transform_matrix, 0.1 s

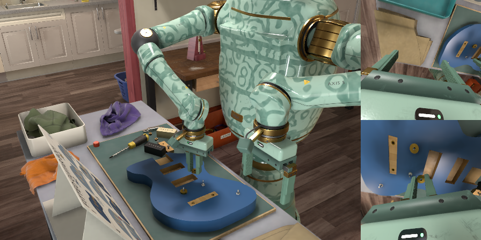R 329 21 105, 0 0 -100, 44 -90 0, 20. L 354 352 264, 0 -1 -100, -1 -100 1, 110. Base. Camera 818 800 733, -44 -78 -44, -86 51 -3
right matrix: 0.898 0.439 -0.001 0.329 0.439 -0.898 -0.002 0.021 -0.002 0.001 -1.000 0.105; gripper: 0.020
left matrix: 1.000 -0.009 0.000 0.354 -0.009 -1.000 -0.006 0.352 0.000 0.006 -1.000 0.264; gripper: 0.110
base: 0.000 0.000 0.000

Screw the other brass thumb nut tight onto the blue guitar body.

right matrix: 0.873 0.487 -0.001 0.319 0.487 -0.873 -0.003 0.047 -0.003 0.002 -1.000 0.101; gripper: 0.000
left matrix: 1.000 -0.009 0.000 0.354 -0.009 -1.000 -0.007 0.352 0.000 0.007 -1.000 0.264
